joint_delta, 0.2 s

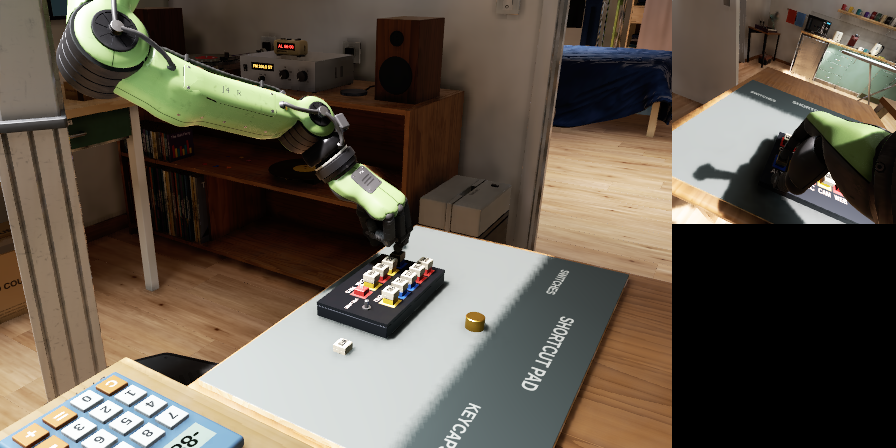R joints -24 38 97 -46 90, 359 -430 68, 24 15 -96, 51 -86 -1, 13, tips 15 27 125, 16 66 125, 6 44 74, -10 40 66. Torso joints 799. Base. Camera -91 -1170 445, 41 83 -37, 90 -44 0

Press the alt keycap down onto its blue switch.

R510485460528485501t500501500i500501500m500500500r500500500 B500500500
